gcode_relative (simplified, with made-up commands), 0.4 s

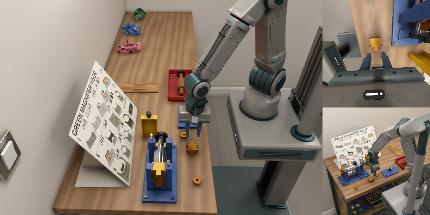R 354 182 940, 0 0 -100, 100 1 0, 30. Base. Camera 432 913 1684, 4 -76 -65, -100 -4 -2

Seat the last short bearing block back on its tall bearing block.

G91 G1 X-0.5 Y-1.9 Z-8.5
